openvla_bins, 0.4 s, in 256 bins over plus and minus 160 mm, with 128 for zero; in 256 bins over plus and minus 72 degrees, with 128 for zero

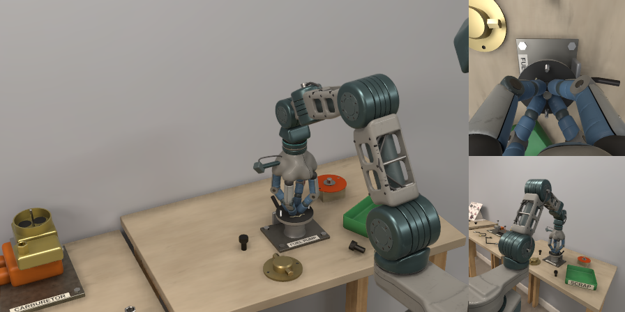R 150 124 1954, 3 88 48, 36 -46 81, 12, tips 0 -14 159, 15 0 158, 0 16 158, -16 0 157. Base. Camera 1142, -4 -88 -48

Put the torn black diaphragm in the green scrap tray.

128 116 121 128 128 128 0 128 128 128 128 128 128 128 128 128 128 128 128 128 128 128
